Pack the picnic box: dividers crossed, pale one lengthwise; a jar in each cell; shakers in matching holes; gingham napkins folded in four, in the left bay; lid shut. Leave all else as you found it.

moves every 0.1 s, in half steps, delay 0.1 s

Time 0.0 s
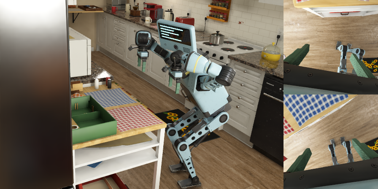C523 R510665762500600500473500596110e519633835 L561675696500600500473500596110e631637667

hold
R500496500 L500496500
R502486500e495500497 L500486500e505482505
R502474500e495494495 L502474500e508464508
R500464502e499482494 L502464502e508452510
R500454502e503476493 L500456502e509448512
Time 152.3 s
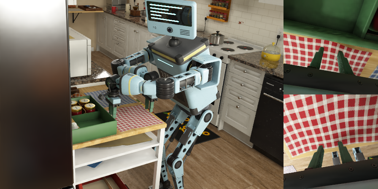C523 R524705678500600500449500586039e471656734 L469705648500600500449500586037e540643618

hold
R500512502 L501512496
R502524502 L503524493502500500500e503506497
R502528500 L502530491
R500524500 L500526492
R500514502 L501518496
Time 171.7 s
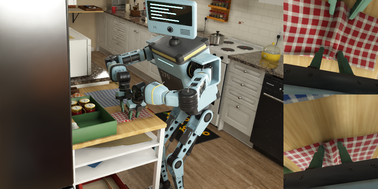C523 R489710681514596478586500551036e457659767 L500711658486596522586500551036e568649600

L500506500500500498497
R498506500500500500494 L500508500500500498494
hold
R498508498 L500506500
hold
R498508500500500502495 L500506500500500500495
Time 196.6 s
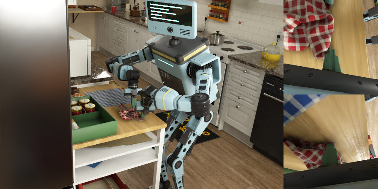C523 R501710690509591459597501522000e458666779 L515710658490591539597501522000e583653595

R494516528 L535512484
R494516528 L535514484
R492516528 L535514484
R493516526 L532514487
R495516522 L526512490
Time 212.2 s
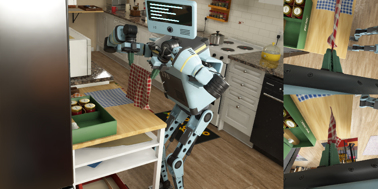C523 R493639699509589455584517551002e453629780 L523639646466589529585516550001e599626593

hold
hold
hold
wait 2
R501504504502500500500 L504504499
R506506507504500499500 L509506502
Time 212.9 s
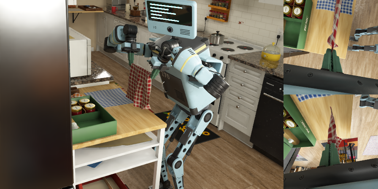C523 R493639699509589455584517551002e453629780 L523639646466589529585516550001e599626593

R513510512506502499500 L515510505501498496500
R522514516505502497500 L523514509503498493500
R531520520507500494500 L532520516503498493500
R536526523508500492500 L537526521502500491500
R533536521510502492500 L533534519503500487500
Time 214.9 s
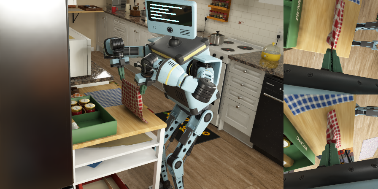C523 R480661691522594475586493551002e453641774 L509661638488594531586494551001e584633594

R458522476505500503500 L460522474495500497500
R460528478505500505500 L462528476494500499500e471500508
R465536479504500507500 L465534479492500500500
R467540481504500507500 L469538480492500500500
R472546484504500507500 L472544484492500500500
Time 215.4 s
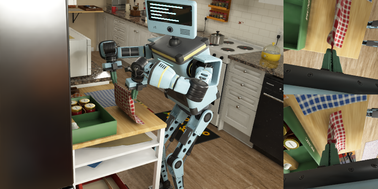C523 R469667685519596479586494551002e454642769 L498667631490596527586495551001e575634596

R477546487504500509500 L476542485492500502500
R484540491502500510500 L484538491493500504500
R490532494502500508500 L490530494493500504500
R495522497 L495520497
R498514498500500502500 L498514498498500500500
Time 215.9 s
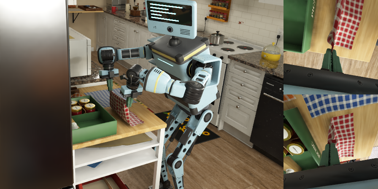C523 R463678681513597481586499551002e455645766 L493678628488597520586500551001e572638597

R498508500
hold
hold
hold
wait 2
R498502500500500502500 L498502500498500500500
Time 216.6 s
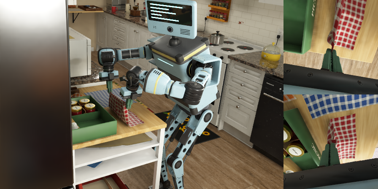C523 R463680681512598481586499551002e455646766 L493680628488597519586500551001e572638597

R496506499 L496506499
R489512498498500502500 L489512498498500500500
R487518499499500504500 L486518501497500503500
R493524504498502509500 L493526508493500506500
R505526511495502513500 L505530513490500508500
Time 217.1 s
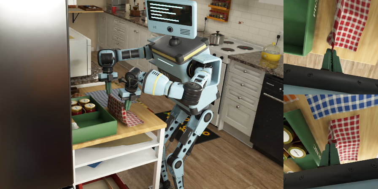C523 R461683681509598481586502551002e455647767 L490683628486598517586503551001e570639598

R516524519495500513500 L516526519490500510500e523504491
R525520521497500513500e495508526 L523520522492500510500
R527520519496500511500e497506523 L527520519493500508500
R526520517496500509500 L529520518493500508500
R527526519497500507500 L529524518495500505500
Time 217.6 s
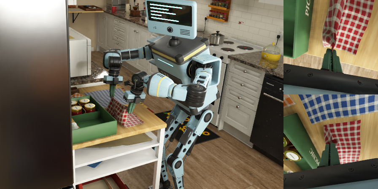C523 R466689686497597476585515550002e454649773 L496690633478597508585515551001e576641596

R529526518499500506500 L526524517495500505500
R527526519499500506500 L526526517495500505500
R526524517497500507500 L526526517497498505500
R526528517 L526528517499498504500
R526528517498500502500 L526528517498500502500
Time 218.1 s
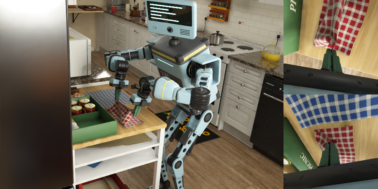C523 R474696691491596474584521550002e454653777 L503697638473596504584521551001e582644594

R526528515498500502500 L526528515497500503500
R526530515499500504500 L526528515
R524530515 L526528515499500504500
R524528515498500502500 L524530515
R521524512498500502500 L519526512498500502500
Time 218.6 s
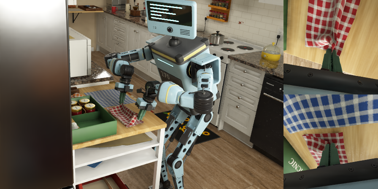C523 R481704695488596473584524549002e455658779 L510705642470595502583525550001e586648594

R516520509498500502500 L514520509
R510514506 L510512506498500502500
R505508505 L507508503
L504504501
R500502500
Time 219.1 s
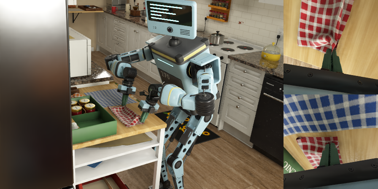C523 R484708697487595473583526549002e456662780 L513709644469595501583526550001e589651594

hold
hold
R500498500500502500500 L500498500500498498500
R500496500502504498500 L498496500502496498500
R500492498503510495500 L498492498503490495500
R500488498505516493500 L498488498504486491500
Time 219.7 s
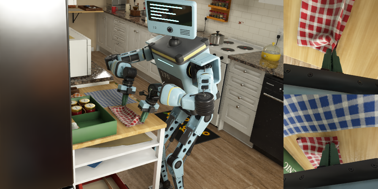C523 R484708697487596474585524547002e456662780 L513708644470596501582525552001e588651594

R500484498508520490500 L498482500508480488500
R498480498508524488500 L498480500507476486500e478484501
R497476497509526486500 L496478499507474486500
R497474495509526486500 L494474499509474484500
R494474493510526488500 L493472497509474484500
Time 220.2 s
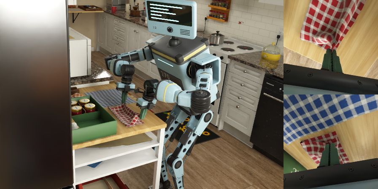C523 R483702696494598483595511529002e456660776 L512703644481598503571512570001e583648595

R492474493512526487500 L491472496507474484500
R492474493513526487500 L491474496504476483500
R492474493516524488500 L491476496504476481500
R491474496516524488500e499476476 L490474494504476479500
R489472494516524488500e495464479 L490472492502476479500
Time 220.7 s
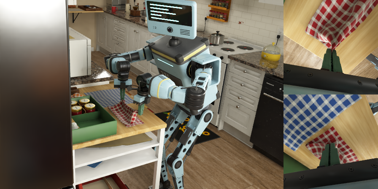C523 R482695694503600496600497506002e456657769 L510696643497600506553497585001e575645596

R488472492516524488500e495456479 L488472492502476481500
R488470492516524488500e498454480 L488470492504476481500
R488468492516524488500e500452480 L488468492504476479500
R488470492516524488500e500454482 L486470493502476481500
R490474492512520489500e501460485 L489476494500480484500
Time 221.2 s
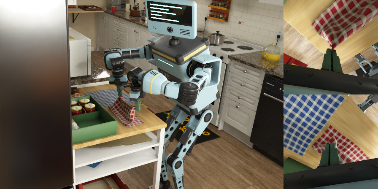C523 R478688693513599508598488484002e455645763 L507688641513599510533487593001e567641599

R492480493508516492500e502472489 L491480496501484487500
R495486495507512494500 L495486497502490491500
R498492498503506497500 L498492498501494496500
R500496498502502500500 L498496498500496498500
hold
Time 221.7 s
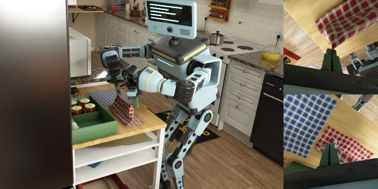C523 R477683691522597513594483470002e455639760 L505683640522597513518482597001e562638601

R500500500
hold
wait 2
R498498498 L500498498
R495496497e500486500 L495496497
R490490494502500498500e502478498 L491490496502500498500e493486504
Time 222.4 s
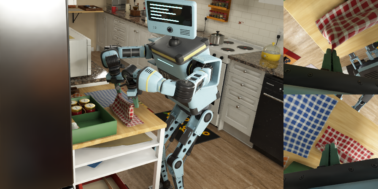C523 R477683691522597514594483470002e456639760 L505683640522597513518483597001e562638601

R486484493501500496500e503478493 L486484493503500497500e491478504
R479478490501502496500e504480489 L481478488503500495500e485470507
R475474487503502495500e505474487 L479476486503500495500e480464513
R474472485503500495500e508466482 L476474485501500496500e481464514
R474472485503500495500e510470479 L474474483501500496500e479474515
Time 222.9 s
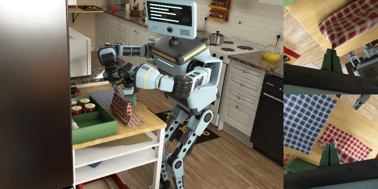C523 R472678689525596515593480469002e456632757 L501678637525595516517480596001e559632603

R472476486503500495500e510474479 L474476483503500495500e477476517
R470480484503500495500e513474477 L472480484503500495500e476472520
R468488483e513482475 L469488480e474482520
R465500481 L467500479e472492521
R468514483 L469514478e477502517
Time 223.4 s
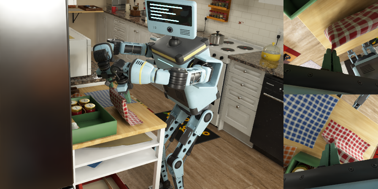C523 R464672684529594517592477468002e460625751 L493672633529594518516477596001e552625608

R472522484497500503500 L471520482498500502500e482512512
R481528488497500505500 L481528488497500505500e489516505
R486522493 L488522492e496510501
R493514495498500502500 L493512495e498500502
R498512498 L496512499e498502502
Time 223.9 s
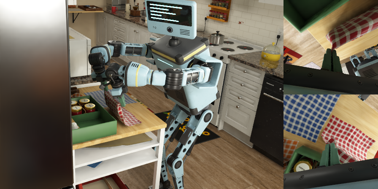C523 R457677680527595516593479469002e461627747 L486677628527595516517479596001e548627611

R498502498 L498504498498500502500e502504498
Le502502498
hold
hold
L500502502
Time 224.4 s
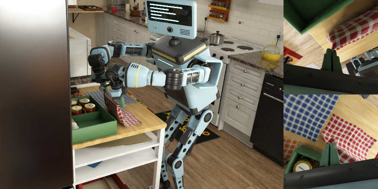C523 R457678680527595516593479469002e461628746 L486679628526595516517480596001e548627611

hold
hold
hold
R503502503 L502502502
R505504505498500502500 L505504503
R510506508 L512506508500498502500
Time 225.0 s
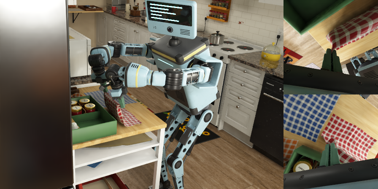C523 R457679680527595516593479469002e461628747 L486679628526595515517480596001e548627611

R515508513498502502500 L517508513499498504500
R524514517497502505500 L524512517497500505500
R527516521495500507500 L527516521497500505500
R529518522495500507500 L529520520497500505500
R529520520497500507500 L529522520497500505500
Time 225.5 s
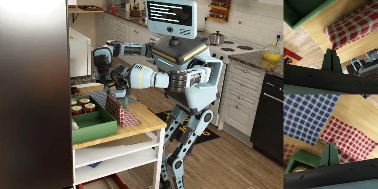C523 R462682684522597513593483469002e458629754 L491682632523596514517482597001e553628607

R527524519497500507500 L527524519497498507500
R525526519495500507500 L526524517496498509500
R525526519495500507500 L526526517496500509500
R524526517495500507500 L524526517495500507500
R524528517495500507500 L524528515495500507500
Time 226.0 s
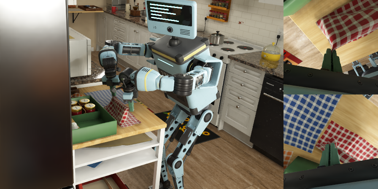C523 R469688690515598509594488470002e455630762 L499689637515598510518487597001e561631602

R522532516495500507500 L522530516495500507500e520504489
R519532514495500507500 L521532514495500507500
R519532514495500507500 L519532514495500507500
R519532514495500507500 L519534512495500507500
R517536513496500509500 L519534510496500509500
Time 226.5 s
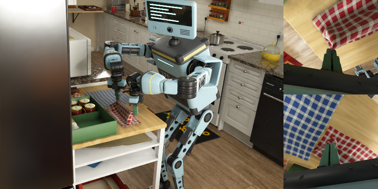C523 R476697694508600505595493470002e454633766 L505697642509599506519493598001e565634600

R517536511496500509500 L517536511496500509500
R514536509495500507500 L516536509495500507500
R510532508497500505500 L512532508497500505500
R508524507497500505500 L508524507499500504500
R507516503e500500500 L505516503
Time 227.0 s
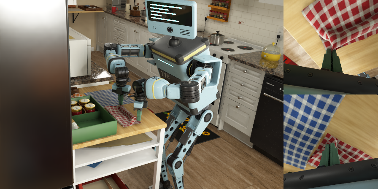C523 R480706696502600501595499470002e454637768 L509706644502600502519498598001e568638598

R504510501 L504510501498500502500
R502504502 L502506500
R500502502
hold
hold
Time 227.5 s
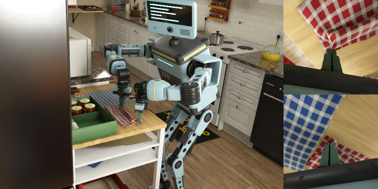C523 R481709697500600500596500470002e454638768 L510709645500600501519499598001e569639598

R498498498 L498496498
R495496497 L495492497500500498500
R491490496 L491486496
R486482493502500498500 L488480492500500498500
R481474490503502495500 L483472489501500496500e489480505
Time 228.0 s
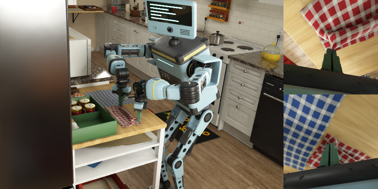C523 R480708696500600500596500471002e454637768 L509708644501600501519499598001e569639598

R479470488 L479468488501500496500
R477468487503500497500 L477464487501500496500
R477468487503500495500 L477464487501500496500
R477470487503500495500 L477466487501500496500
R477472487503500497500 L476470485501500496500
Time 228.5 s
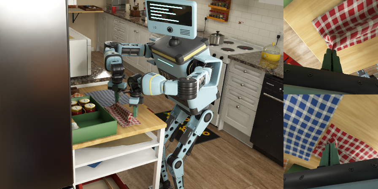C523 R473699693505600503595496470002e454634766 L503698641505600503519496598001e565634600

R474474483503500497500 L472472484503500495500
R469476482503500495500 L469474482503500495500
R467478481503500495500 L469474480501500496500
R469478480503500495500 L469474482501500496500
R471480482 L469476482501500496500
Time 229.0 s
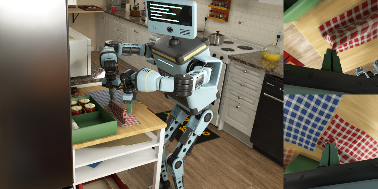C523 R465692688509599506595493470002e455632763 L495690636509599505519493598001e560631602

R468482483502500498500 L467480481503500495500e475486516
R465492479502500498500 L465490479
R465504479 L465500479
R467512479 L465508479
R472514484 L472514484
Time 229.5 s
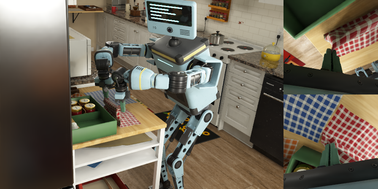C523 R457689683512599507595491470002e457631756 L486687631512599507519491598001e553630607

R495514497498500502500 L498514498498500502500
R519510512497500505500 L525510513497500505500
R533508521 L537510521497500505500
R533508521498500502500e493492524 L538512522
R529516518499502504500 L533518521498498502500
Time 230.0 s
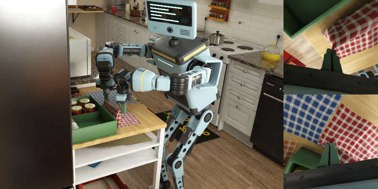C523 R459693684509599505595493470002e456633758 L489691632509599505519493598001e555631606

R526520517497502505500 L531524518497498505500
R526528517497500503500 L530530516497500505500
R524526515497500505500 L526528517499500504500
R523528513499500504500 L526532515499500504500
R521528512499500504500 L525534513497500505500e513508493
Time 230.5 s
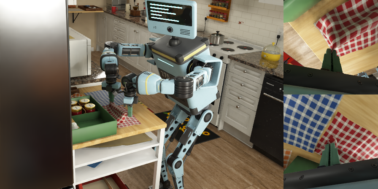C523 R466699689505600503595496470002e455633763 L497698637505600503519496598001e561634602

R519532512497500505500 L521536512497500505500e513508493
R517532511497500505500 L517534511497500505500e513512493
R512528508497500505500 L514532509497500505500e509514496
R510522506 L512524508
R507516505498500502500 L509516504498500502500
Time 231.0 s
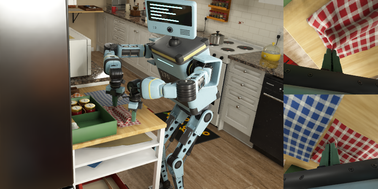C523 R471707691500600500595500470002e454637765 L502707640501600500519500598001e564637600

R503510503 L505510503
L502504502
R500502500 L500502500
hold
hold
hold
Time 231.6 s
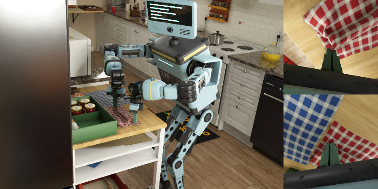C523 R471709692500600500595500470002e454638765 L503709641500600499519501598001e565638600

R500500500500500500532 L500500500500500500532
hold
hold
hold
hold
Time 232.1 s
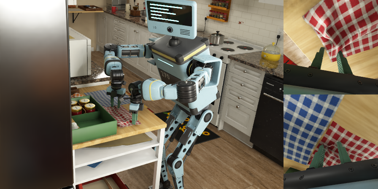C523 R471709692500600500595500470034e454638765 L503709641500600499519501598033e565638600

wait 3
R500498500 L500498500
R500492500 L500492500
R500484500 L500484500
R500476500 L500478500
R500474502 L500474500
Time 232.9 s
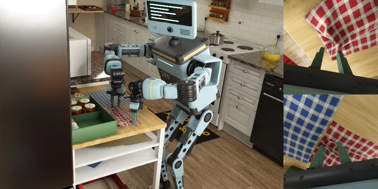C523 R471706691500600500595500470034e454637766 L503706641500600499519501598033e565638600

R500476500 L502476500
R500482500 L500482500
hold
L500498500
R500500500
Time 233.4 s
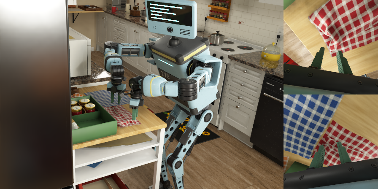C523 R471702692500600500595500470034e454634766 L503702641500600500519500598033e566635599

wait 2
R500500498500496500500 L498500502500504500500
R500500498500492500500 L497500503500508500500
R500500498498488500500 L493500506500512502500
R499500496498482500504 L492500508500518502503
R499500494498476500500 L488500513502526502500
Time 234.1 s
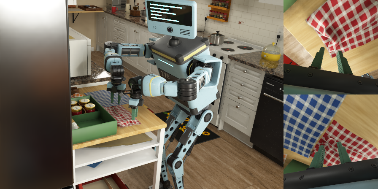C523 R471702691500600499597500477035e454634766 L502702642499600500526500596033e565635600

R498500492498470500500 L485498516502532502505e483494508
R500500492498468498500 L483498516500534502500
R500500492496468499503 L483498514501534504500
R499502494496468501500 L485500514503532503500
R499502494498466500500 L488502513503532503503
